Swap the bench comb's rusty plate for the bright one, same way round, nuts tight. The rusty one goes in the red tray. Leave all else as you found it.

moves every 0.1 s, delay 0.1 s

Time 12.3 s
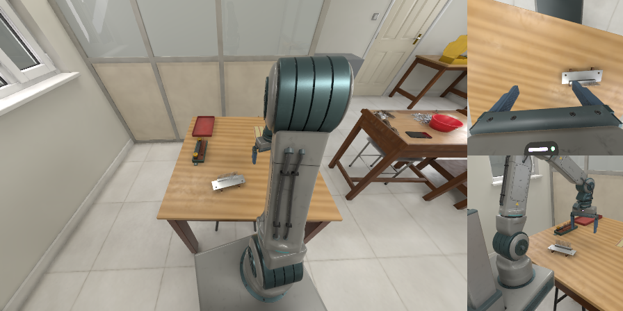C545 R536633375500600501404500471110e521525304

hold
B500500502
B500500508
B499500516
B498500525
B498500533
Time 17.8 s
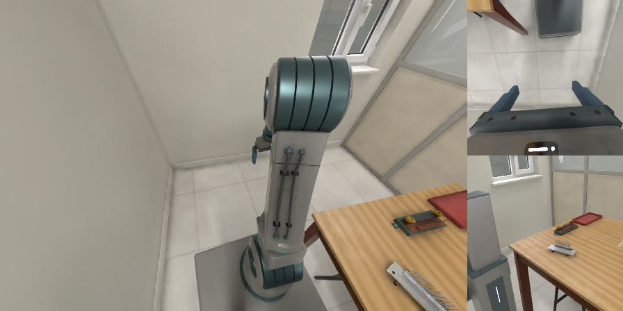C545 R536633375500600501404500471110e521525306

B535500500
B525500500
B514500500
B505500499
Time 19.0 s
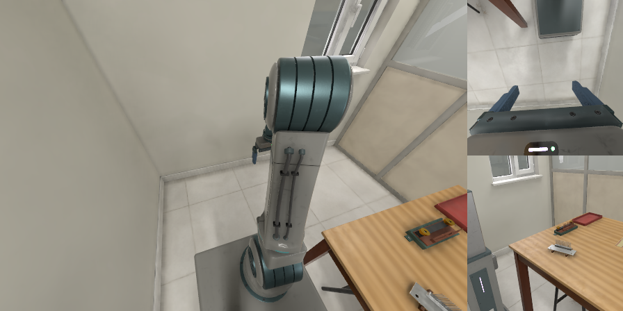C545 R536633376500600501404500471110e521525304

B541498447
B544497442
B548497439
B552497434
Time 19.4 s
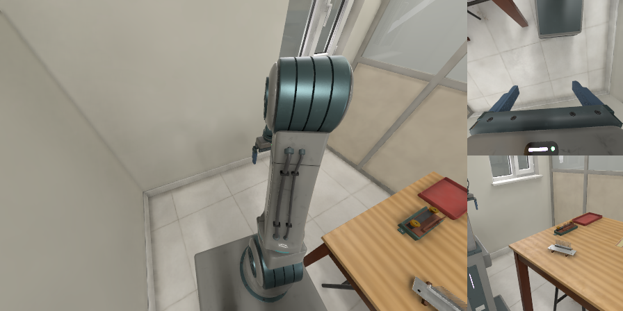C545 R536633376500600501404500471110e522525307

R501500501 B555496431
B558496426
B561495422
B563495421
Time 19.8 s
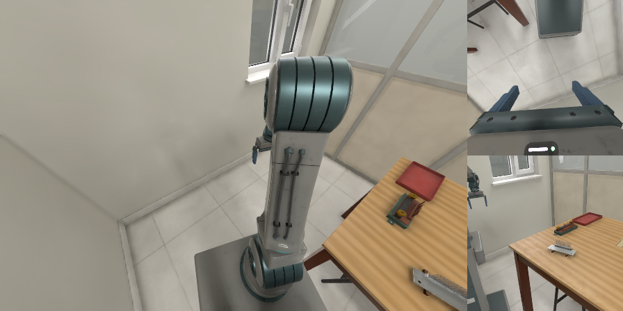C545 R536633376500600501404500471110e522525308

B565495417
B566494415
B568494413
B569494411
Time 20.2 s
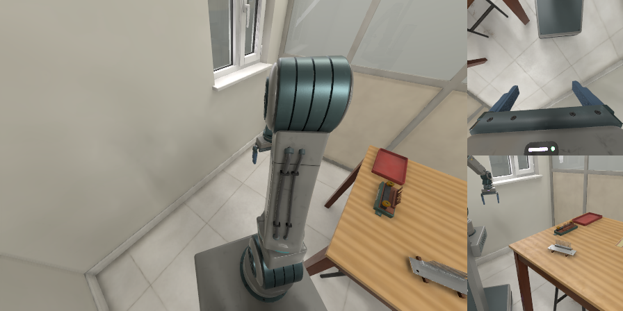C545 R536633376500600501404500471110e522525304

B570494413
B570494411
B570493410
B570493411
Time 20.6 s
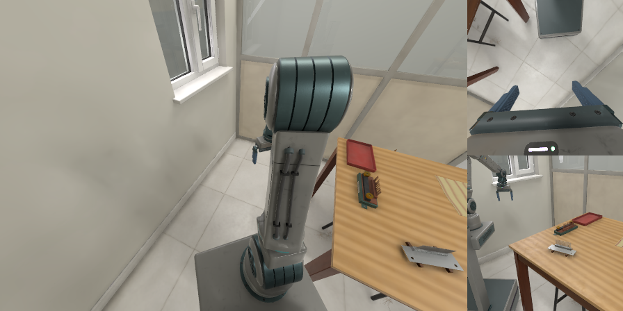C545 R536633376500600501404500471110e522525304

B569493412
B568494416
B567494416
B566494418
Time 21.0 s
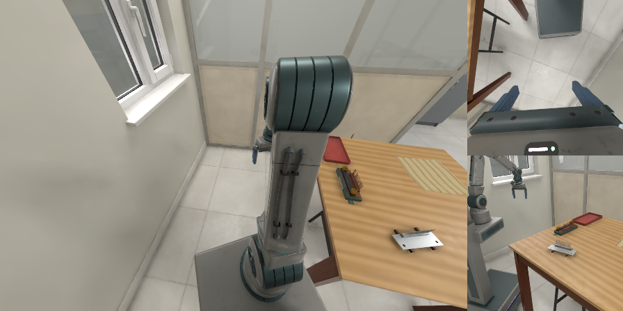C545 R536633376500600501404500471110e522525304

B564494419
B561495424
B558495428
B555495432
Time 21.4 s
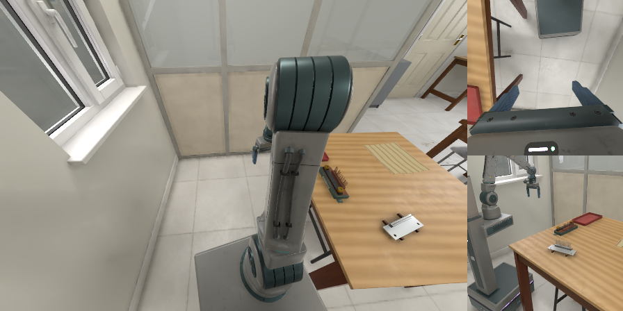C545 R536633375500600501404500471110e522525304

B552496435
B549496441
B546497447
B542497451
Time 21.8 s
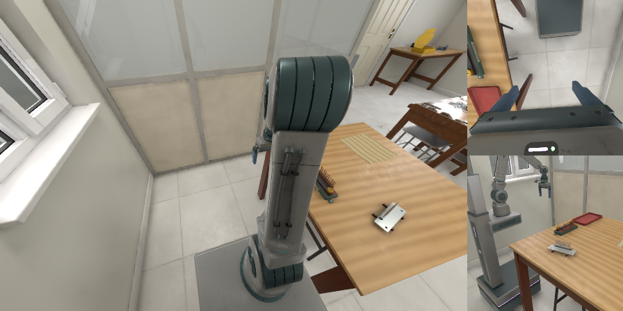C545 R536633376500600501404500471110e522525306

B538498458
R500500499 B533498463
B529499470
B525499475
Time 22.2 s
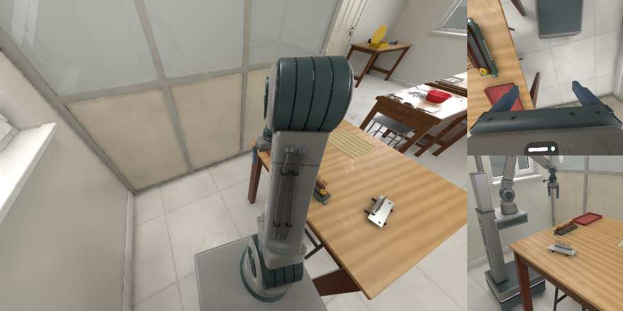C545 R536633375500600501404500471110e522525305

B520499481
R499500500 B515499485
B510500490
B506500494
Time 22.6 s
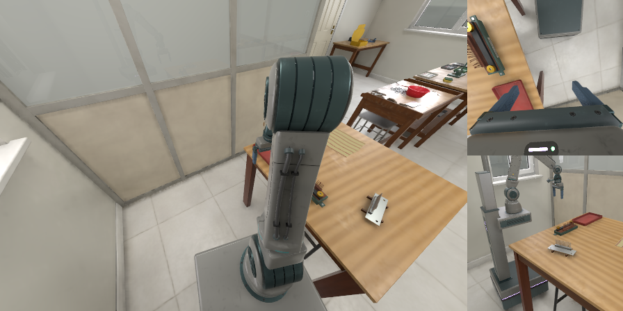C545 R536633375500600501404500471110e521525304

hold
hold
hold
hold
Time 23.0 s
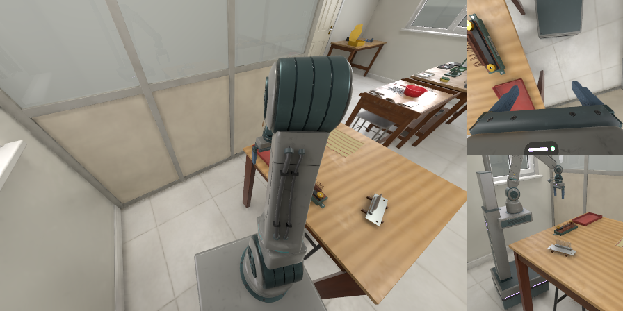C545 R536633376500600501404500471110e521525304

hold
R505501498499509500460 B500500500
R511502496499519500460
R519504494499533500460
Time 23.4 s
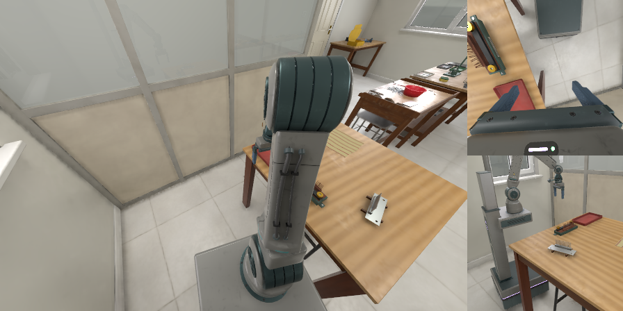C545 R537634375500600500402500479083e522525305

R526505492500544500470
R530505491500551499500
R531505490500554499500
R531506490500555500500
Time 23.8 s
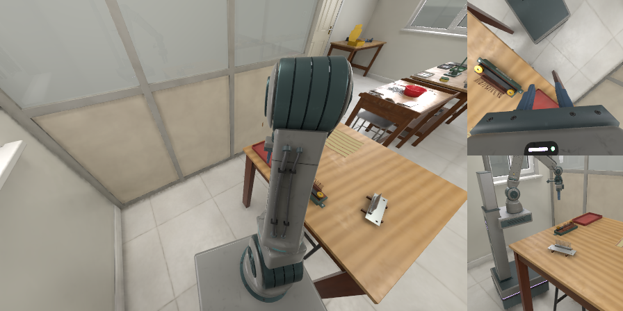C545 R546635372500600500405500531040e522525305

R532507490500555500500
R532507490500555499500
R531506490500555499500
R531505490500555499500
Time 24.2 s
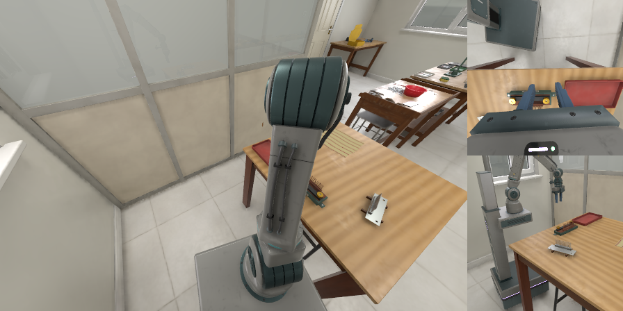C545 R561638367500600500463500593040e523527309

R532506490500555500500
R531506491500555500500
R531506490499555500500
R531506490499555499500
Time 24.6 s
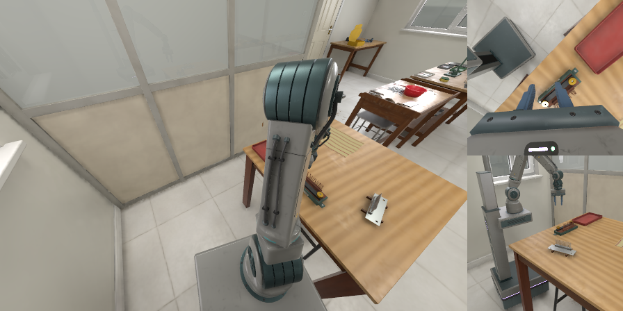C545 R572640364500600500531500595040e524528313

R532506490500555499500e498512524
R531506491500554499500
R531506491500554499500
R532507490500555499500
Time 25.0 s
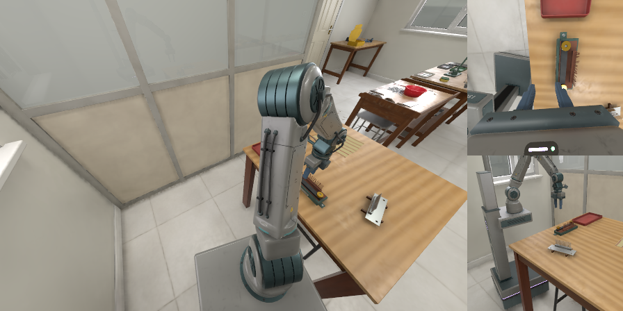C545 R587643359500600500593500537040e524535326

R532506490500555500500
R531508490500554500500
R529510491500551500500
R522516493499539499500
